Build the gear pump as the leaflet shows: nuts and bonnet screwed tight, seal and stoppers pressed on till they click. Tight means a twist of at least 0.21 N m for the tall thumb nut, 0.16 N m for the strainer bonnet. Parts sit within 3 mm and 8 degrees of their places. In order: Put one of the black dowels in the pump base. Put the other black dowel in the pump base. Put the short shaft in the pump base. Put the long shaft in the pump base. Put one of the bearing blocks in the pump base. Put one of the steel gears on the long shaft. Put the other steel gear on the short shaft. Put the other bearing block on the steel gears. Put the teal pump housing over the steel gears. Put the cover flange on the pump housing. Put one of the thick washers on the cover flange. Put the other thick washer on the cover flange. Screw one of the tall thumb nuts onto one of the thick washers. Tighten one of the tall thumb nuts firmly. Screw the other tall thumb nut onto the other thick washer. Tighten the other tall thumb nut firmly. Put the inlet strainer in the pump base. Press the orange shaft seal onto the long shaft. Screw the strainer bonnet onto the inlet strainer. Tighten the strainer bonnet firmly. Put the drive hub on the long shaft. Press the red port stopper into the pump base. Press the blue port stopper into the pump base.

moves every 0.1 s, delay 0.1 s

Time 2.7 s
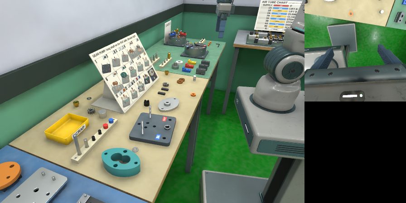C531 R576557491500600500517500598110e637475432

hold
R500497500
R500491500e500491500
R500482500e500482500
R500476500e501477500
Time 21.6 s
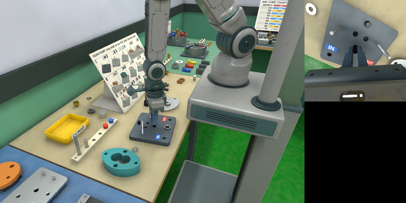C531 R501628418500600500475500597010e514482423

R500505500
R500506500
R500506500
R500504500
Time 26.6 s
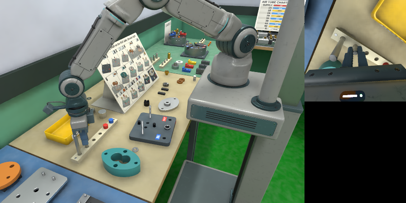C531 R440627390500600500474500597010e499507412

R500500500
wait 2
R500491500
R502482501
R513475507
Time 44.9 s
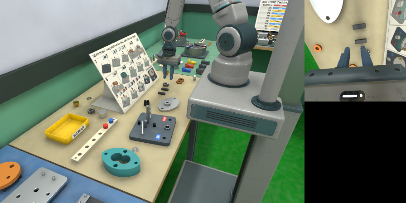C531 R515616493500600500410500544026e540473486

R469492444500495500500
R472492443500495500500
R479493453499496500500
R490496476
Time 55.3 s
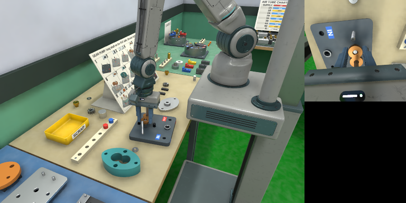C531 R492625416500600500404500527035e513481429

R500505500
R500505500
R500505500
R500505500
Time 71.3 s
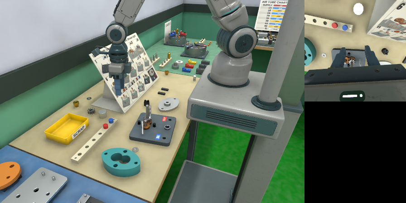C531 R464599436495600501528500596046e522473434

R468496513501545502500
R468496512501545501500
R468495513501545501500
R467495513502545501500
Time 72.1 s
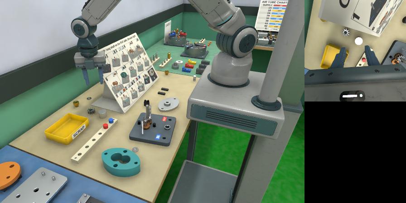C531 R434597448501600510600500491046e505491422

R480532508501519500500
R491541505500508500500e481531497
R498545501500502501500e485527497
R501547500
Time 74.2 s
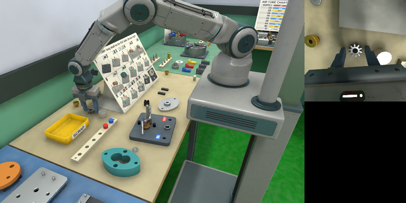C531 R428634450502599510598500478046e490518423

hold
hold
R500500500
R500500500500500500484
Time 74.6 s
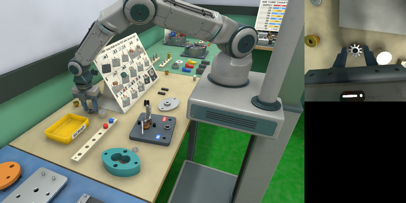C531 R428634450502599510598500478040e490518423

hold
hold
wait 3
R500490500
R500479500
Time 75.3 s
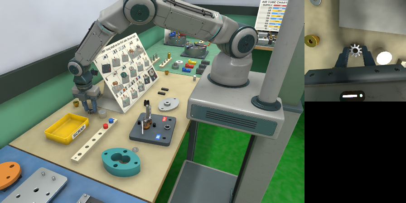C531 R428632450502599510598500478033e491517423

R500468500
R501463501
R500460501
R500459500
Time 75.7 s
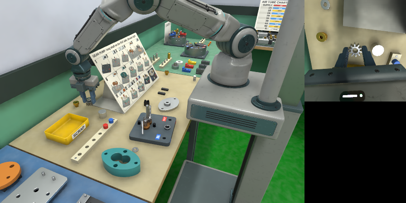C531 R428618450502600510598501478033e495507423

R500459499
R501460500
R502460500500498499500
R504463498500493499500
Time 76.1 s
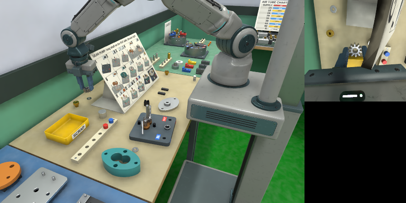C531 R429601450502599510598500479033e501498423

R512475492500479500500
R522489486500464500500
R525498484500457500500
R523503485500455500500
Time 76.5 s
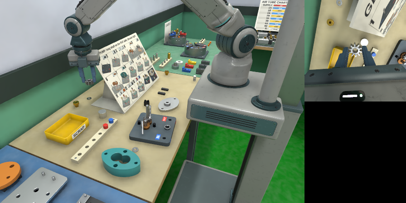C531 R437595445496599510595501531033e509487424

R521506487500455499500
R521506487500455499500
R520506487500455500500
R520506487500455500500
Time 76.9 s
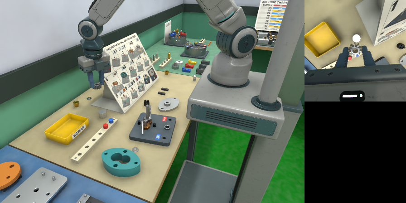C531 R445597440492599506563500578033e515480430

R520505487500455500500
R519505487500455500500
R519505487500455500500
R520505487500455499500
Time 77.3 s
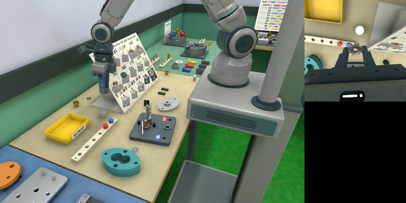C531 R453600434489599500502500600033e518476437

R521506487500455499500
R521506487500455500500
R522506487499456500500
R523506486499456500500
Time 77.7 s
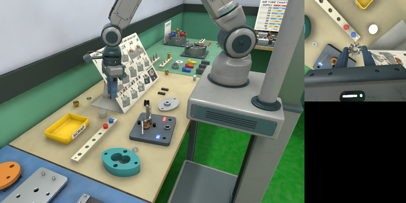C531 R463602428492599493434500575033e520474445

R525509485500455500500
R526512485500457500500
R521514488500468499500
R514514492500481499500
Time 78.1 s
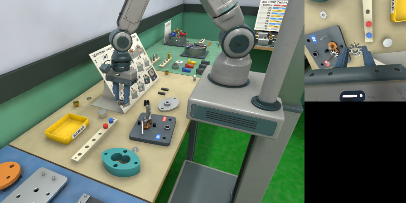C531 R471607423496599490406500534033e519476450

R507509496500491500500
hold
hold
hold
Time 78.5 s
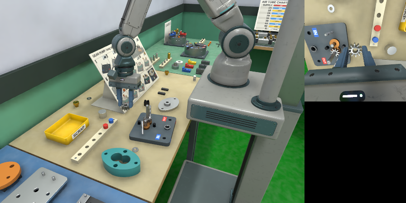C531 R473609422497599490404500526033e517477450

R499500500 B499500500
B490500500
B475500500
B461500501
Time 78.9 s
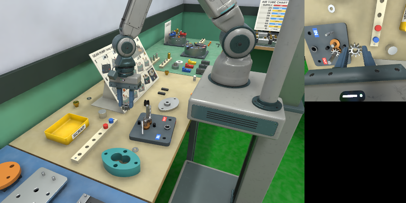C531 R476610420497599489404500527033e521477449

B456500502
B461500502
B475500501
hold
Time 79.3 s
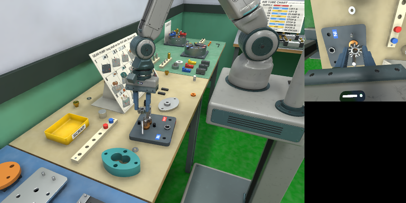C531 R492609413497599490404499527033e536477442

hold
hold
hold
hold
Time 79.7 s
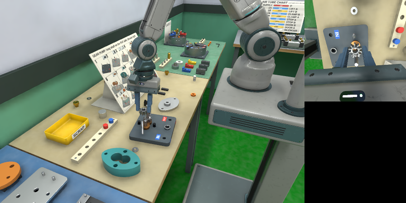C531 R491609413497599490404500527033e535477442

hold
hold
hold
R500505500
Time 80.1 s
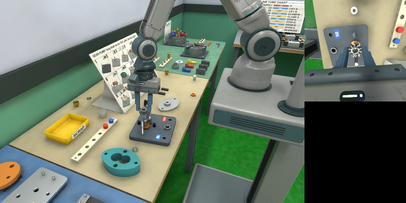C531 R491609413497599490404500527033e535477442

R501510500
R501512501
R501510501
R500506500
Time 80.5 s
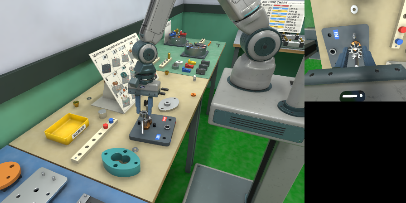C531 R492614414497599490404500527033e533479441

hold
hold
hold
R500500501
R501502501
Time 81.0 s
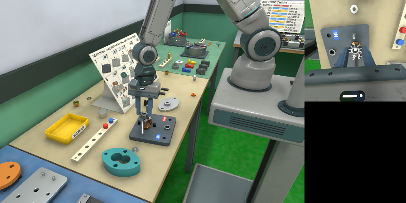C531 R491614414497599490404500527033e532480441

R501504502
R501505503
R501505503
R501504503
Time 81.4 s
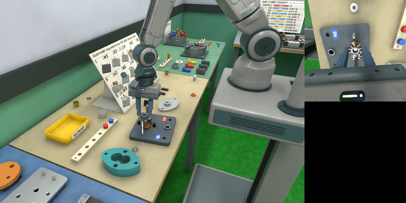C531 R492616415497599490404500527033e531481441

R501504503
R501504503
R501505502
R501505502
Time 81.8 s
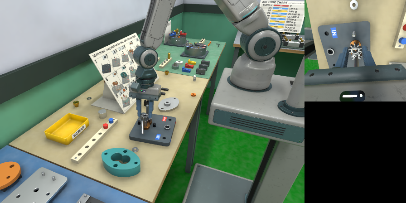C531 R492618416497599489404500527033e530482442

R501505502
R501505503
R500505502
R500505501
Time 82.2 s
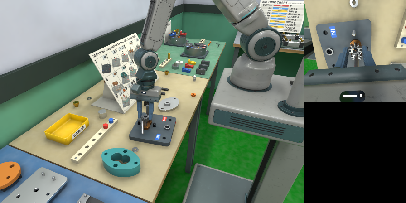C531 R492621417497599490404500527033e529483442

R500505500
R500505500
R500505500
R500505500
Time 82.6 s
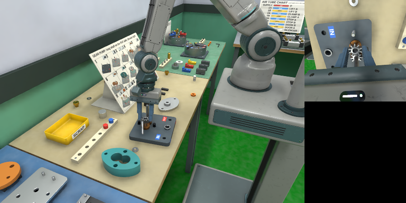C531 R492623417497599490404500527033e527485441

R500505500
R500505501
R500505501
R500505500
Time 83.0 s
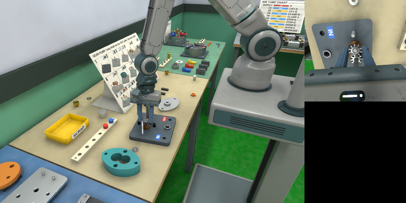C531 R492625417497599490404500527033e526486441

R501506500
R501506500
R500505500
hold
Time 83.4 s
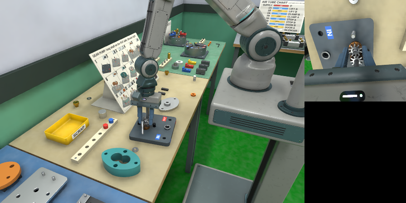C531 R493627417497599490404500527033e524488440

hold
R500500500
hold
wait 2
R500500500500500500514
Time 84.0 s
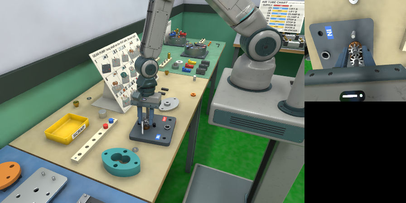C531 R493627417497599490404500527033e524488440

R500500500500500500508
hold
hold
R500497500
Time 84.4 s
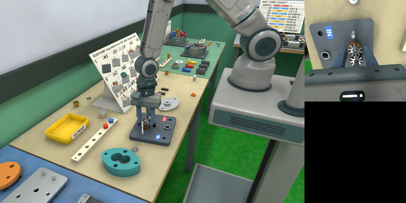C531 R493627417497599490404500527041e524488440

R500489500
R500478500
R500469500
R500462501
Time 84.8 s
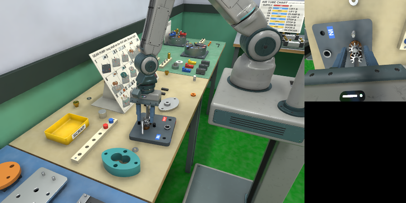C531 R492621417497599490404500527041e530482442

R500458503
R499455511500499500513
R497452525
R494455540500498499500
